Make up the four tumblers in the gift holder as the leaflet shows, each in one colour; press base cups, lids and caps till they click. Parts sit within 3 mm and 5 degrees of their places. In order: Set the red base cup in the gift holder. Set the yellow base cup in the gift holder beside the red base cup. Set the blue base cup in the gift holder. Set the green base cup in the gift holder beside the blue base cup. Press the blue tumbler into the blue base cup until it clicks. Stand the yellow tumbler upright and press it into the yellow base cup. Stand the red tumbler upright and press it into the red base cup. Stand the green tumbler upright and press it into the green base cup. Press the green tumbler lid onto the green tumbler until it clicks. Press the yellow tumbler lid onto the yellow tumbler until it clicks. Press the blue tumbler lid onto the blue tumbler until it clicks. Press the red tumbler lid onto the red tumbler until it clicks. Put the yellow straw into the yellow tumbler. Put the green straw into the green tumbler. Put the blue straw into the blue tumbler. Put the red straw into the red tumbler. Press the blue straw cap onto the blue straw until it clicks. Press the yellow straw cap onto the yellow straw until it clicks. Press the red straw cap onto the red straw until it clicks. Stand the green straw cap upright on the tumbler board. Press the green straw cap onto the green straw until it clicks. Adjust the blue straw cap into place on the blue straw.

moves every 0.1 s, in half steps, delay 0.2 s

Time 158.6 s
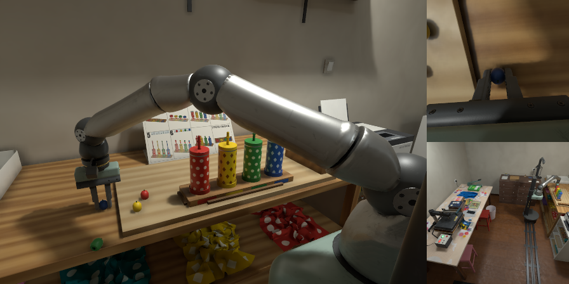C519 R418604401500600500409500459022e499515374

R500436500
R504414501
R512402504
R528402509
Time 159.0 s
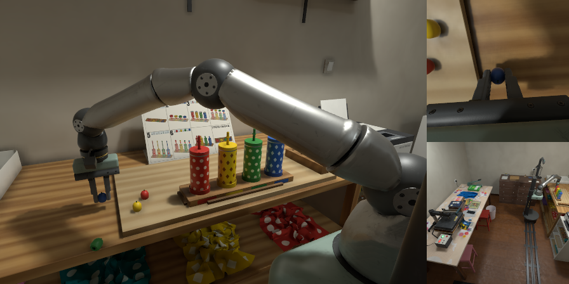C519 R418598401500600500409500459022e500511373

R546410515
R564422520
R577438522
R588454527
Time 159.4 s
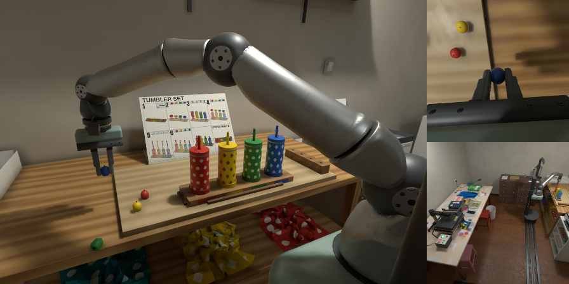C519 R424575403500600500409500459022e508498372

R594464529
R596470530
R596472530
R598472531
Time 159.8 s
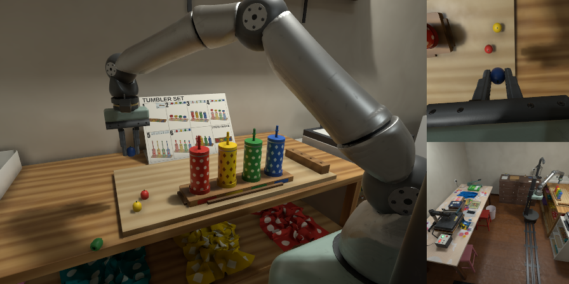C519 R441564408500600500409500459022e523482372

R598472531
R598472531
R598472531
R596472530500498500500
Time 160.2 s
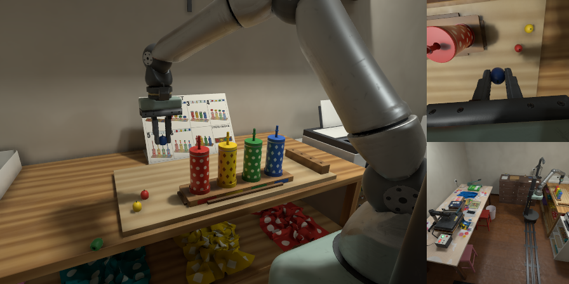C519 R465557415500600500409500459022e539470370

R595472532
R596472530
R598472531
R598472531
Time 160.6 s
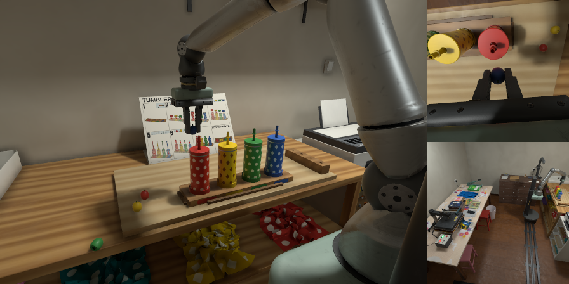C519 R487551422499600500409499458022e552463366

R596472530
R596472530
R596472530
R598472531
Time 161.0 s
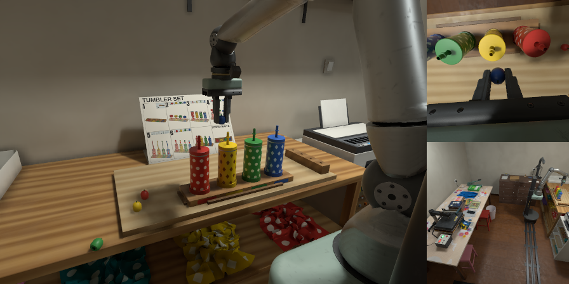C519 R508545429499600500409499458022e563459361

R598472531
R598474531
R598476531
R592490529
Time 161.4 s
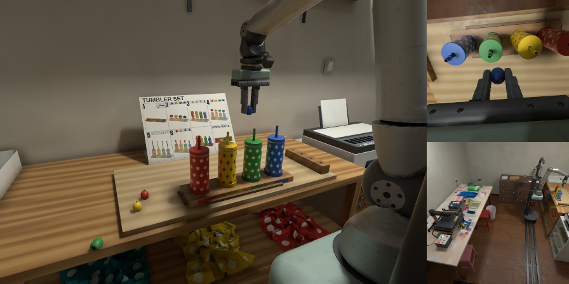C519 R530539435499600500409499458022e570457358

R581508527
R558522518
R526526508
R504522501
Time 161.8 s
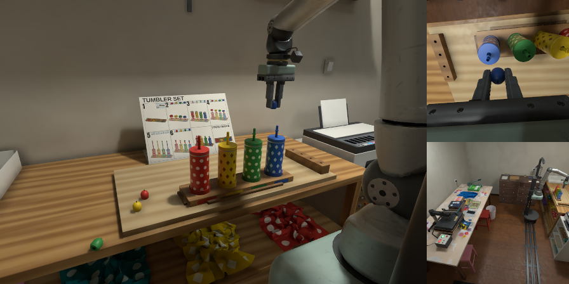C519 R550536442499600500409499458022e574457357

hold
hold
hold
R497516501
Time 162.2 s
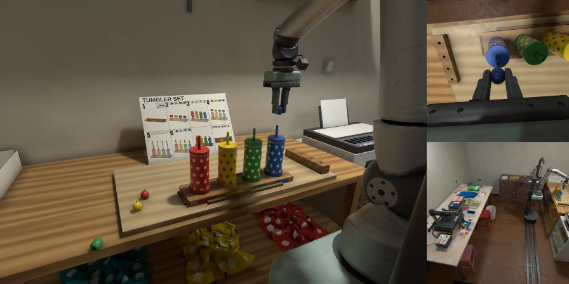C519 R554541443500600500409500458022e574457358

R497532501499500497500
R497540501
R498536499500500500500
R500528500
